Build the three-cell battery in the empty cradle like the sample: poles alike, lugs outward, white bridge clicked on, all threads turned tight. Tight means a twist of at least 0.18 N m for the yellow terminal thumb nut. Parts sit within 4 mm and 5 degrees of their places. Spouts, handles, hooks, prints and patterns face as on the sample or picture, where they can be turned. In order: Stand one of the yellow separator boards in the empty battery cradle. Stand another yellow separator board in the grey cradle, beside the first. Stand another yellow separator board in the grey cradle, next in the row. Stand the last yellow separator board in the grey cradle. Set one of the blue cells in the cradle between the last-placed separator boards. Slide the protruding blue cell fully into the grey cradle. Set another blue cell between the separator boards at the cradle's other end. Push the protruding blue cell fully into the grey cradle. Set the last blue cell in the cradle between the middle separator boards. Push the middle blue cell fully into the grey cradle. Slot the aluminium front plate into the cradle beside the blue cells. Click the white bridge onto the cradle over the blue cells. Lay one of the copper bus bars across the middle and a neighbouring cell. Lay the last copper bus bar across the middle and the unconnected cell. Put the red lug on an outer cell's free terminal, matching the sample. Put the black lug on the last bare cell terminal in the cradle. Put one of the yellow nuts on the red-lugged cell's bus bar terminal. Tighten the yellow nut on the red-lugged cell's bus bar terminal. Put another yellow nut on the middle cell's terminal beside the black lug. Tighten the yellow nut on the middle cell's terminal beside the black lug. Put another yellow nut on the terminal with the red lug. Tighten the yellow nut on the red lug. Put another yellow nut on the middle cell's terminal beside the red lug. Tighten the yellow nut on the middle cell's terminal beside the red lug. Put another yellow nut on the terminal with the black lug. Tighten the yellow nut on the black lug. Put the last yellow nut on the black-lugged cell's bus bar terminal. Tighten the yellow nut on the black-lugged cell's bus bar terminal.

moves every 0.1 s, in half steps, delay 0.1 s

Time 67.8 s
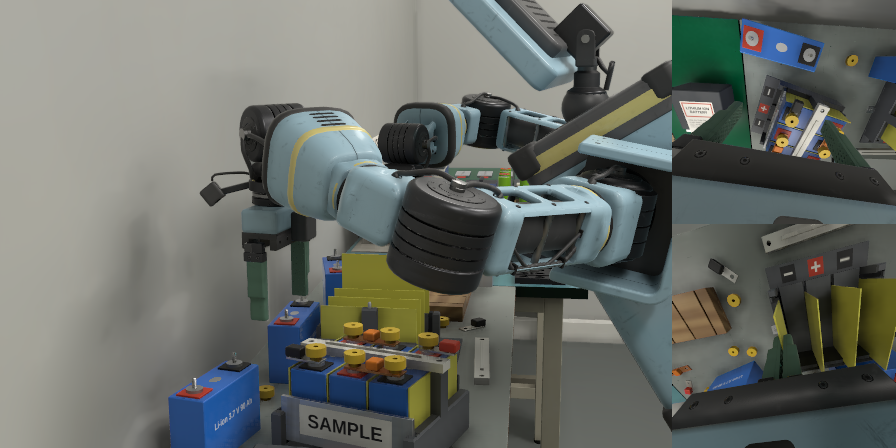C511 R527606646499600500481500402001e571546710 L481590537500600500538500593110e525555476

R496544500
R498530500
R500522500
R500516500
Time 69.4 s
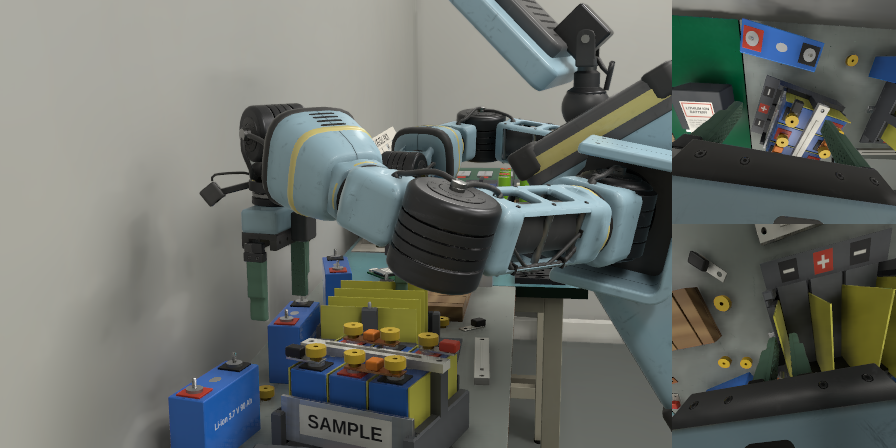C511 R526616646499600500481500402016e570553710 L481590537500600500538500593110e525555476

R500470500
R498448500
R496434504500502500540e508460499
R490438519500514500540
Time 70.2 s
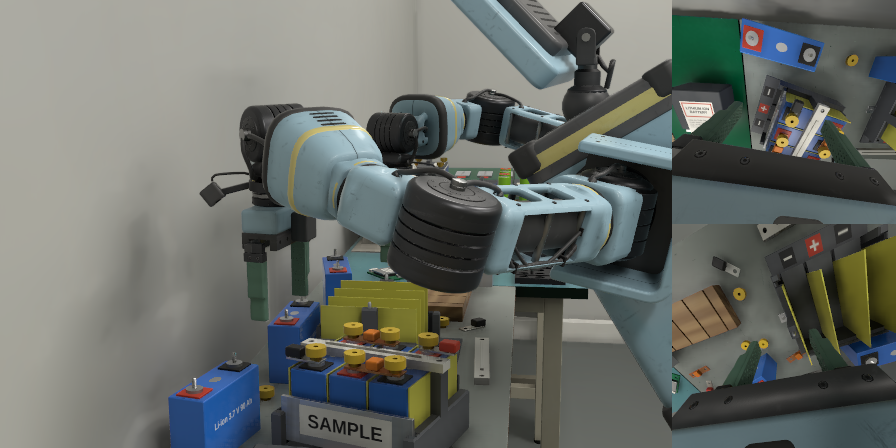C511 R522600654500600500463500407074e574544712 L481590537500600500538500593110e526555476

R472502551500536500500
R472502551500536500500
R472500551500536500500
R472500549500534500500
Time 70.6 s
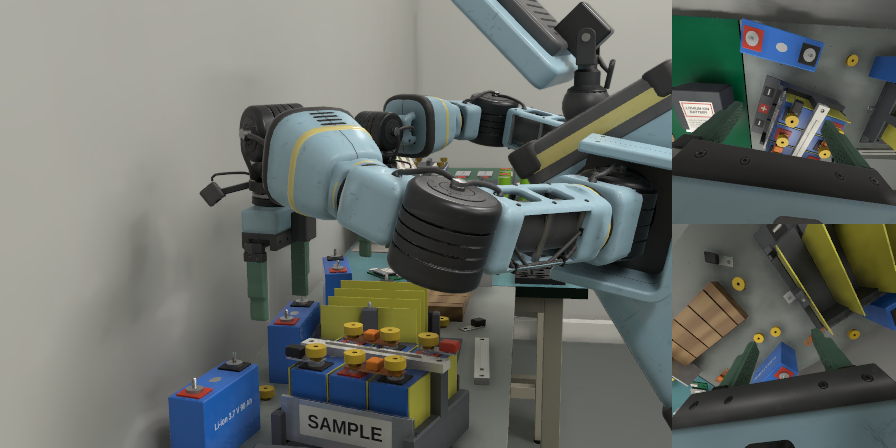C511 R516600665500600500439500421074e576545714 L481590537500600500538500593110e526554476

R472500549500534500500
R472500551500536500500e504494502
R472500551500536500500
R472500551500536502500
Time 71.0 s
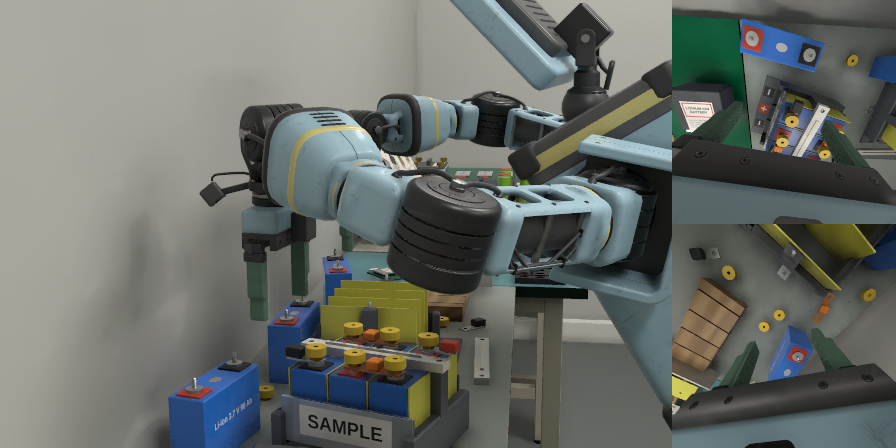C511 R510600676500600500420500439074e577546715 L481590537500600500538500593110e525555476

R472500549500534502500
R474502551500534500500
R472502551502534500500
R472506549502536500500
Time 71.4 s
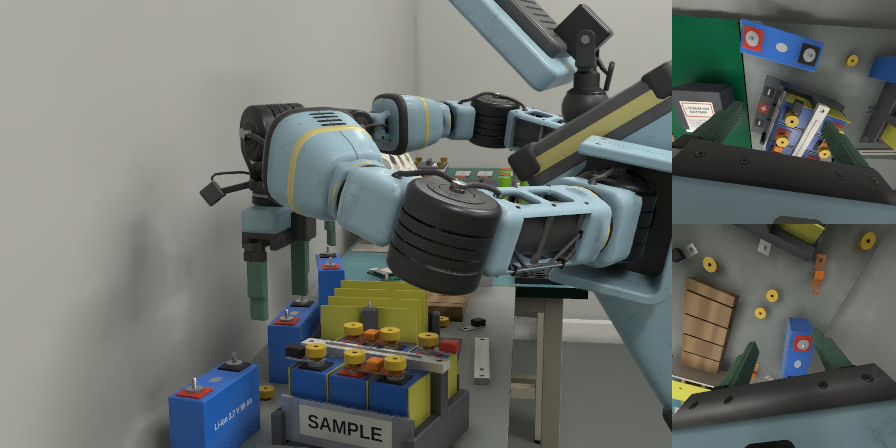C511 R504600687500600499407499462074e577546715 L481590537500600500538500593110e525555476

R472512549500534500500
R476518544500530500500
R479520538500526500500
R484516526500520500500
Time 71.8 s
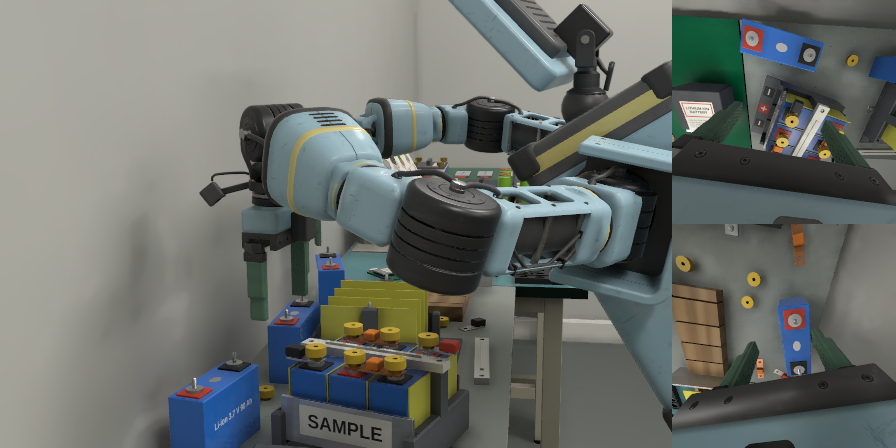C511 R499603697500600500401500485074e575548714 L481590537500600500538500593110e525555476

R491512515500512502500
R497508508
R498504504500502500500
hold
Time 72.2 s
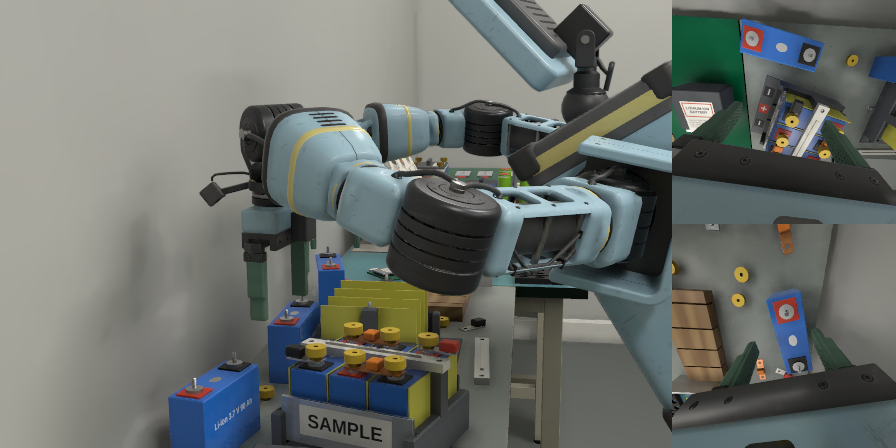C511 R497606700499600500400499493074e574550713 L481590537500600500538500593110e525555476

hold
hold
R495498514
R489498529502500500500
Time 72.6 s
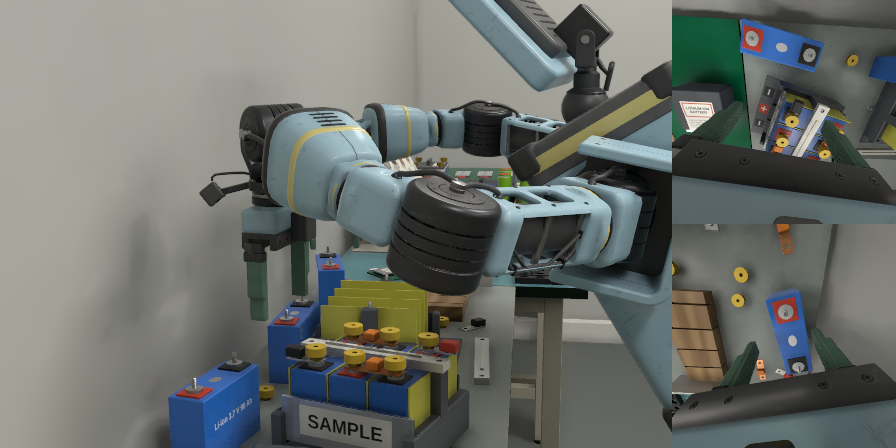C511 R497606700499600500400499494074e574550713 L481590537500600500538500593110e525555476

R485498532
R486500527
R491500517500498500500
R497500508
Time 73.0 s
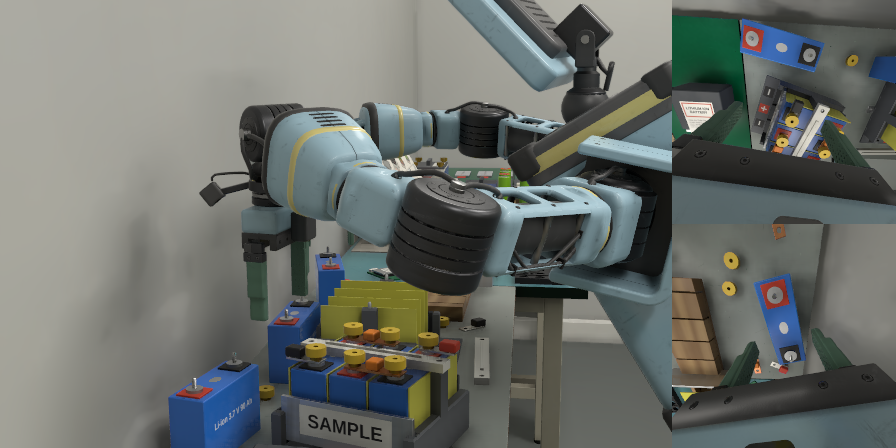C511 R494605707500600500400500494074e572551711 L481590537500600500538500593110e525555476

hold
hold
hold
R500512500
R500526500
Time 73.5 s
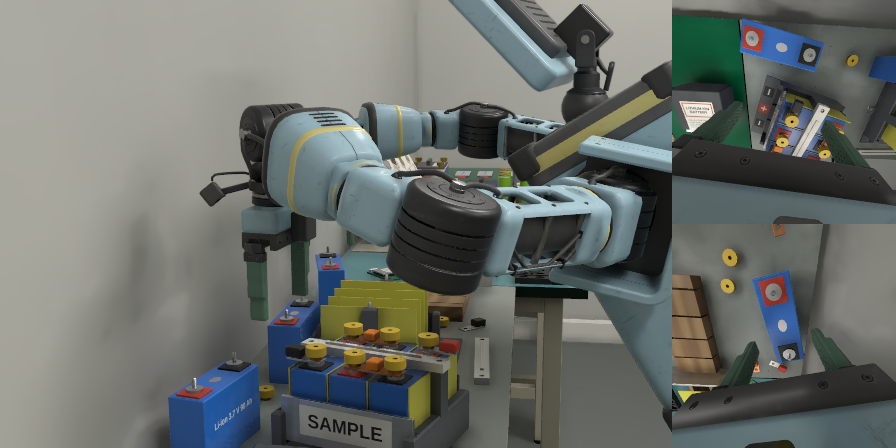C511 R494605707500600500400500493074e571551711 L481590537500600500538500593110e525555476

R500542500
R500550500500502502500
R500552500
R502548500500500500500
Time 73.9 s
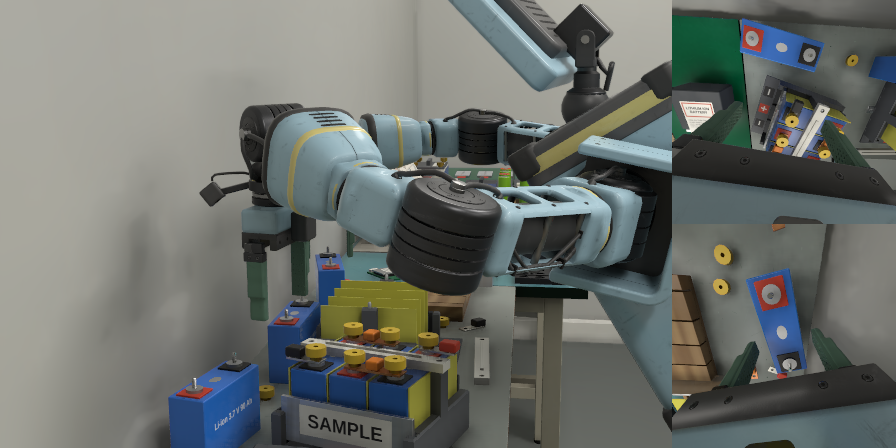C511 R494613707499600500400499493074e572555712 L481590537500600500538500593110e525555476

R500540498
R500530500
R500514500
hold
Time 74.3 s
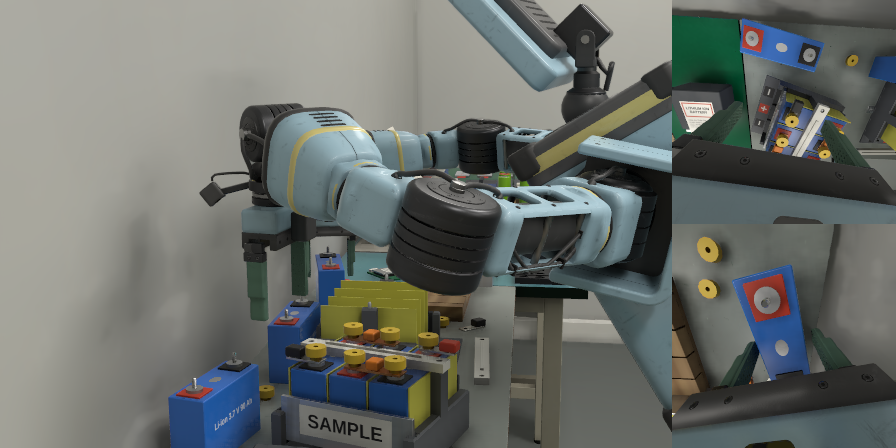C511 R494622707499600500400499493074e571559712 L481590537500600500538500593110e525555476

hold
R500500500500500500460
R500500500500500500460
R500500500500500500460
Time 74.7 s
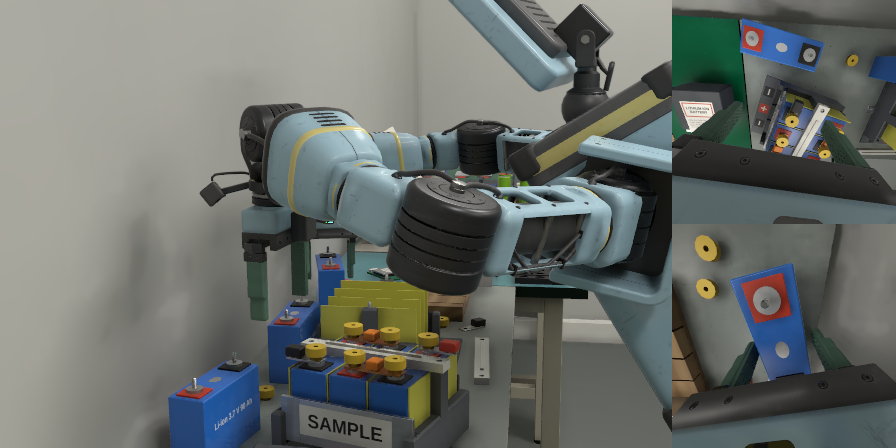C511 R494622707499600500400499493066e571559712 L481590537500600500538500593110e525555476

R500500500500500500460
R500500500500500500490
R500500500500500500490
R500500500500500500490
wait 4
R500484500
R500466500e504474500
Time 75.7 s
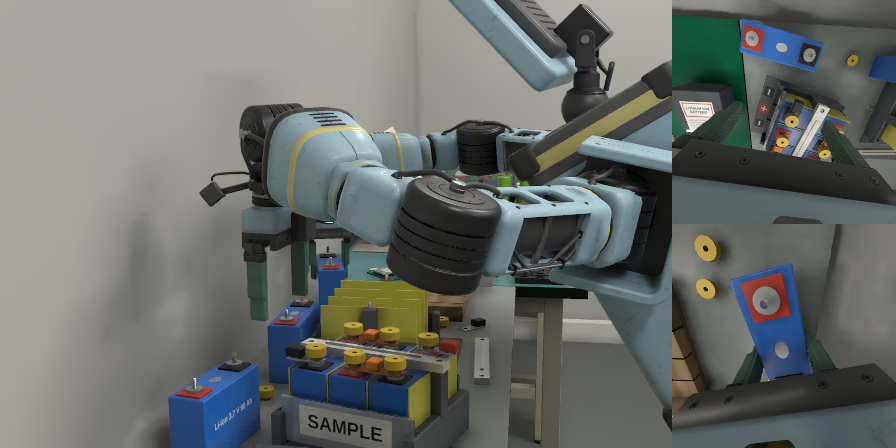C511 R494622707500600500400500493051e571559712 L481590537500600500538500593110e525555476

R500434500
R498404496
R503382492500504502500
R509384485500510500500
